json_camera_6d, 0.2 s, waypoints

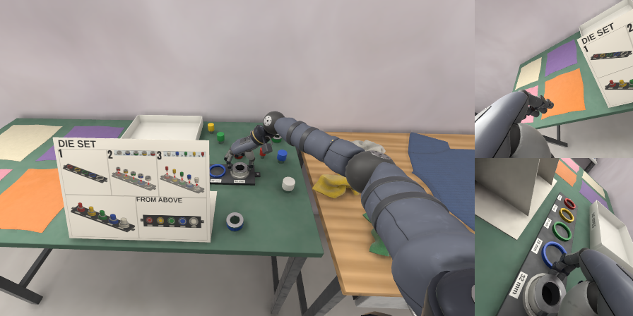R 12 34 801, 0 74 67, -99 -9 9, 50, tips 16 15 124, 24 80 125, 6 80 126, -10 43 56, -22 42 51. L -547 102 292, 0 74 67, 34 63 -70, 96, tips 15 12 123, 21 -106 124, 4 -106 125, -13 -107 122, -28 -104 102. Base. Head -20 42. Camera 604, 0 -74 -67
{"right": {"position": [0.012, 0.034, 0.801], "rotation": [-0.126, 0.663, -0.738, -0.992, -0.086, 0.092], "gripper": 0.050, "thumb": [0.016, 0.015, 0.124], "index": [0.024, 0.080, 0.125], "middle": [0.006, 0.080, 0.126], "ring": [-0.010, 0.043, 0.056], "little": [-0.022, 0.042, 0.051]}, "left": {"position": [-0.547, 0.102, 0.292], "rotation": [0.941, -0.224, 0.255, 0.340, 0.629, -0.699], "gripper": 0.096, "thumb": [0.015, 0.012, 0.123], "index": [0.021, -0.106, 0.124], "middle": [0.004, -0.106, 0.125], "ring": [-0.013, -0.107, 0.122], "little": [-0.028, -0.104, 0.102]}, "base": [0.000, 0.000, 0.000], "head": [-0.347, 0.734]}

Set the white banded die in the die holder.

{"right": {"position": [0.012, 0.036, 0.803], "rotation": [-0.126, 0.664, -0.737, -0.992, -0.086, 0.092], "gripper": 0.035, "thumb": [0.017, 0.044, 0.117], "index": [0.022, 0.066, 0.123], "middle": [0.006, 0.066, 0.122], "ring": [-0.010, 0.043, 0.055], "little": [-0.021, 0.042, 0.051]}, "left": {"position": [-0.546, 0.103, 0.291], "rotation": [0.941, -0.224, 0.255, 0.340, 0.630, -0.699], "gripper": 0.096, "thumb": [0.015, 0.012, 0.123], "index": [0.021, -0.106, 0.124], "middle": [0.004, -0.106, 0.125], "ring": [-0.013, -0.107, 0.122], "little": [-0.028, -0.104, 0.102]}, "base": [0.000, 0.000, 0.001], "head": [-0.346, 0.734]}
